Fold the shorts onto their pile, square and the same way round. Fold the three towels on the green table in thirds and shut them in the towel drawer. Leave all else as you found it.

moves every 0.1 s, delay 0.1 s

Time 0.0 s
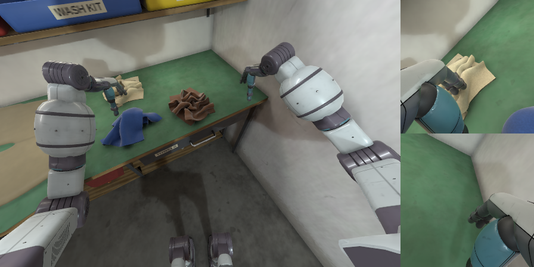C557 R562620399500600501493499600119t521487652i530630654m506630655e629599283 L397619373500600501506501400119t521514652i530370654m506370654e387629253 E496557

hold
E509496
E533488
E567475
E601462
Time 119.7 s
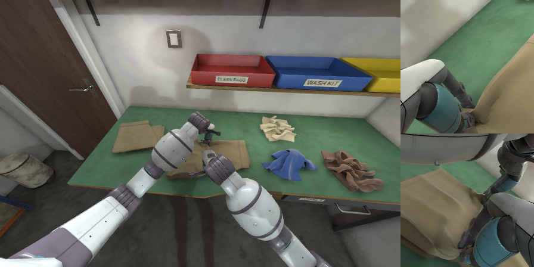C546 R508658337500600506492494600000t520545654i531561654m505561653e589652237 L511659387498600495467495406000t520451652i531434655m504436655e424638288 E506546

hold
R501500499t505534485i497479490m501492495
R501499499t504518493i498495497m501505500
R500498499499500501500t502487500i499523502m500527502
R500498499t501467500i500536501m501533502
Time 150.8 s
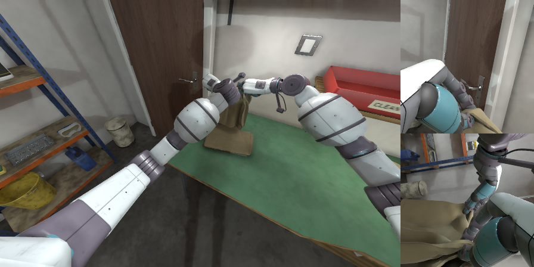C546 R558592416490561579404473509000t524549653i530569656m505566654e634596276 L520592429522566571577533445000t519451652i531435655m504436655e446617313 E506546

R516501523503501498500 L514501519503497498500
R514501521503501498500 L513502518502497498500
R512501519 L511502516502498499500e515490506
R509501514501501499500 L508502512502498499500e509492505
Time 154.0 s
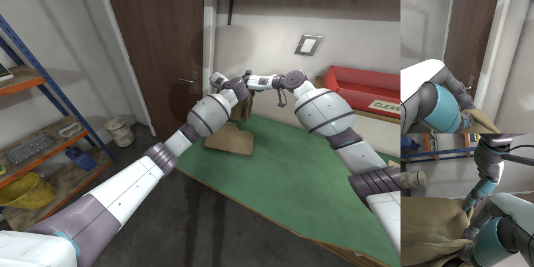C546 R568593431493557582404475509000t524549653i530569656m505566654e627596283 L529593441520562576582532452000t519451652i531435655m504436655e459611316 E506546

hold
hold
hold
hold
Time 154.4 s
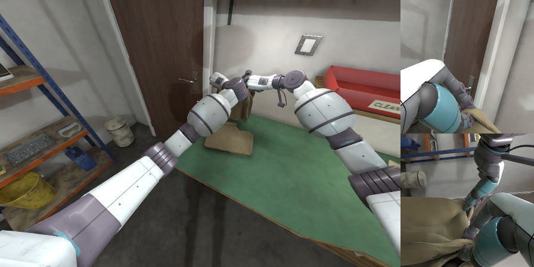C546 R568593431493557582404475509000t524549653i530569656m505566654e627596283 L529593441520562576582532452000t519451652i531435655m504436655e459611316 E506546

hold
hold
hold
hold
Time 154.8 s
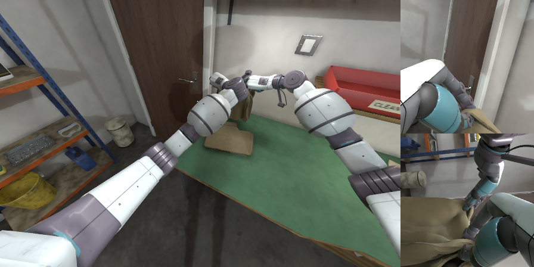C546 R568593431493557582404475509000t524549653i530569656m505566654e627596283 L529593441520562576582532452000t519451652i531435655m504436655e459611316 E506546

hold
hold
hold
hold
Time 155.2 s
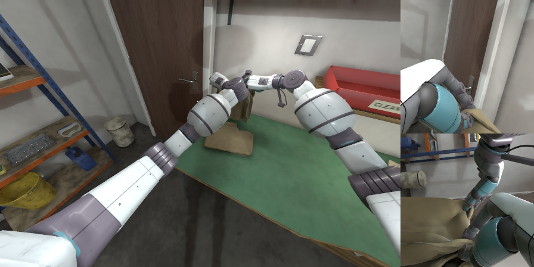C546 R568593431493557582404475509000t524549653i530569656m505566654e627596283 L529593441520562576582532452000t519451652i531435655m504436655e459611316 E506546

hold
R504500496 L503501496
R507502493 L507502493501500500500
R511505489501501500500 L510505490
R513507488 L512507489
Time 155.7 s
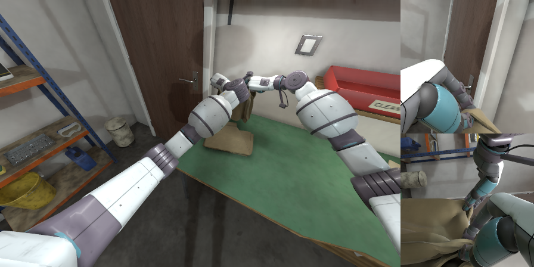C546 R569594429493557582404475510000t524549653i530569656m505566654e629596281 L531594440520562576581532452000t519451652i531435655m504436655e460612316 E506546

R512508489e511502486 L512509489500499499500
R511510491 L511510490
R511514492 L510514492
R510516493 L510517493
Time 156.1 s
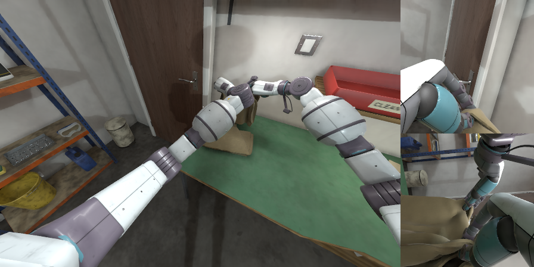C546 R574598425494557582404475510000t524549653i530569656m505566654e633597276 L536598435520561576582532453000t519451652i531435655m504436655e462614314 E506546

R509516494 L509517494e502505495
R506517494 L506516495
R501515496500499500500 L500515496
R496513497499499500500 L496513496
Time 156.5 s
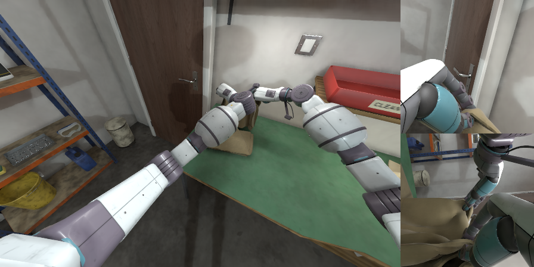C546 R577605423494557582404475510000t524549653i530569656m505566654e634600272 L539605433520561576582532453000t519451652i531435655m504436655e464616311 E506546

R490510497499499500500 L489511496499500501500
R485509495499498500500 L485509496
R482510493499498500500 L481510494499500500500
R482509493499498500500 L481509493498500500500
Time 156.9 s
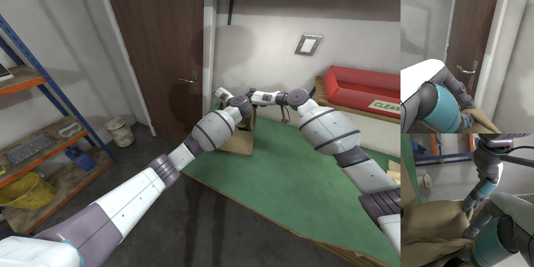C546 R573610421491558581404475508000t524549653i530569656m505566654e632603271 L534610431520562576582532452000t519451652i531435655m504436655e461620309 E506546

R483509492499498500500 L483509492e483507495
R486509491498498500500 L485509492
R488511490498497499500 L487511490499500501500
R489511490499497499500 L489511490498500501500
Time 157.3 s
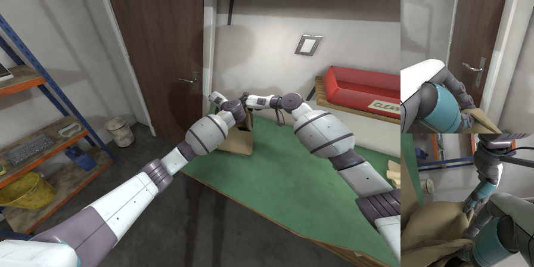C546 R566614418489560580403475506000t524549653i530569656m505566654e631605270 L528614428520564575582531452000t519451652i531435655m504436655e454624306 E506546

R490511490499497499500 L490511489
R490510489498497499500 L490510489499500500500
R491509489498497499500 L490509489499500500500
R492508490e503500496 L492508491
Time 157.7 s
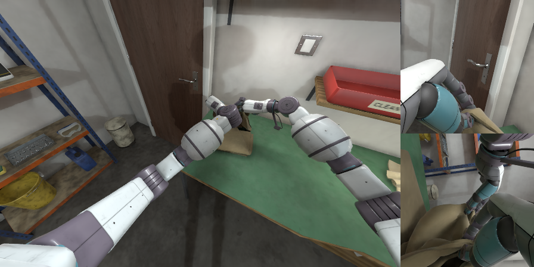C546 R561619413487561578403477502000t524549653i530569656m505566654e631607269 L523619423519565573581531451000t519451652i531435655m503436655e449628303 E506546

R495507493499498500500 L495506493499500500500
R497505495 L497505495
L498503497
hold
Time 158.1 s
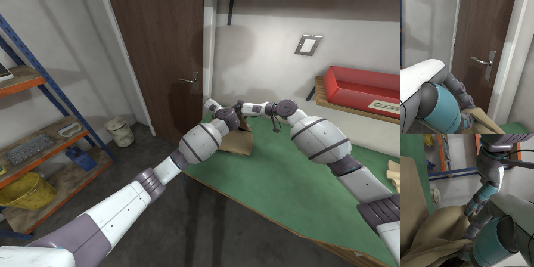C546 R559622410485562577403477500000t524549653i530569656m505566654e632607267 L521622421520566572581530450000t519451652i531435655m503436655e446631300 E506546

hold
hold
R500500499
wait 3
R499502497499500500500 L499502496499500501500
